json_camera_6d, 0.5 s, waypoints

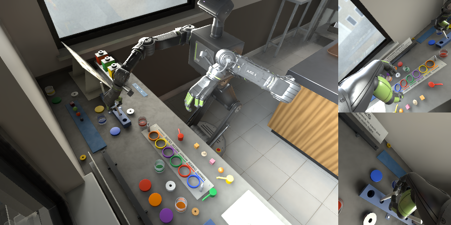R -305 -26 1173, 4 48 88, -80 55 -26, 1, tips 18 34 106, 19 56 108, 6 43 71, -10 40 63, -21 39 57. L 116 -36 877, 0 68 73, 83 -41 37, 58, tips 15 -11 124, 24 -83 125, 7 -83 125, -10 -40 66, -22 -39 60. Base. Camera 962, 1 -68 -73
{"right": {"position": [-0.305, -0.026, 1.173], "rotation": [0.604, 0.686, -0.405, -0.796, 0.546, -0.263], "gripper": 0.001, "thumb": [0.018, 0.034, 0.106], "index": [0.019, 0.056, 0.108], "middle": [0.006, 0.043, 0.071], "ring": [-0.010, 0.040, 0.063], "little": [-0.021, 0.039, 0.057]}, "left": {"position": [0.116, -0.036, 0.877], "rotation": [-0.552, -0.609, 0.570, 0.834, -0.407, 0.374], "gripper": 0.058, "thumb": [0.015, -0.011, 0.124], "index": [0.024, -0.083, 0.125], "middle": [0.007, -0.083, 0.125], "ring": [-0.010, -0.040, 0.066], "little": [-0.022, -0.039, 0.060]}, "base": [0.000, 0.000, 0.000]}

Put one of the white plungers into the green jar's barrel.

{"right": {"position": [-0.305, -0.035, 1.181], "rotation": [0.606, 0.638, -0.475, -0.795, 0.513, -0.324], "gripper": 0.000, "thumb": [0.021, 0.056, 0.093], "index": [0.023, 0.036, 0.093], "middle": [0.006, 0.044, 0.066], "ring": [-0.010, 0.040, 0.059], "little": [-0.020, 0.040, 0.053]}, "left": {"position": [0.117, -0.036, 0.878], "rotation": [-0.552, -0.608, 0.570, 0.834, -0.407, 0.374], "gripper": 0.058, "thumb": [0.015, -0.011, 0.124], "index": [0.024, -0.083, 0.125], "middle": [0.007, -0.082, 0.125], "ring": [-0.010, -0.041, 0.065], "little": [-0.021, -0.039, 0.060]}, "base": [0.000, 0.000, 0.000]}
